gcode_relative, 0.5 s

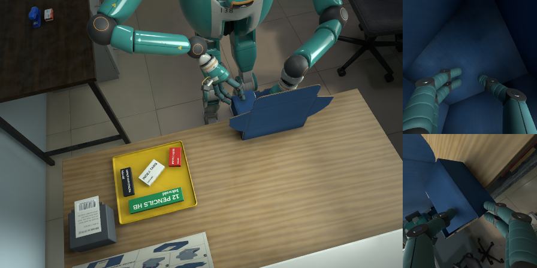R 424 -86 859, 49 46 -74, -53 -52 -67, 51, tips 0 -35 145, 12 33 146, -12 34 147. L 499 42 801, 12 -21 -97, 67 74 -7, 29, tips 0 23 144, 12 -23 147, -12 -23 147. Base. Camera 1038 -294 1774, -48 5 -88, 22 97 -6

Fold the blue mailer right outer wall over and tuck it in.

T1 G91 G1 X6.1 Y4.7 Z-6.6 A-12.9 B12.9 C-1.2 S50.2
T1 M100 (middle) 0.0 -0.9 0.0
T2 G91 G1 X0.0 Y0.0 Z0.0 A0.0 B0.0 C0.0 S47.6
T2 M100 (thumb) 0.0 -1.1 1.0
T2 M100 (index) 0.0 1.2 -0.1
